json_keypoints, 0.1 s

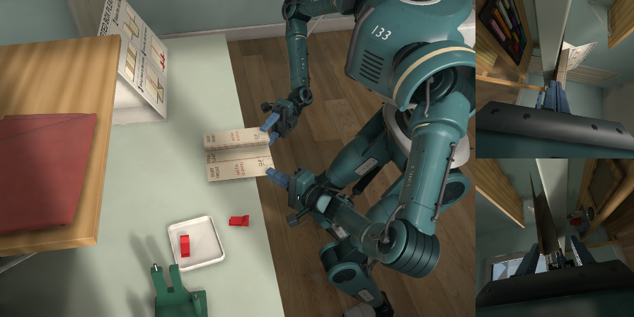R 349 -73 6, 66 75 -3, -1 -4 -100, 60. L 356 75 6, 66 -75 -4, 0 -5 100, 0. Base. Camera 505 904 869, -5 -72 -69, -99 12 -4
{"right": {"points": [270.2, -163.4, 9.6, 349.8, -71.8, 45.4, 349.2, -75.0, -34.3]}, "left": {"points": [276.8, 165.1, 10.5, 355.8, 74.3, 16.1, 355.8, 75.4, -4.0]}, "base": [0.0, 0.0, 0.000]}

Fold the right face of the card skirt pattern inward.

{"right": {"points": [263.5, -166.0, 9.8, 343.1, -74.4, 45.4, 342.4, -77.6, -34.3]}, "left": {"points": [276.9, 165.1, 10.6, 355.8, 74.2, 15.3, 355.7, 75.3, -4.6]}, "base": [0.1, 0.0, 0.000]}
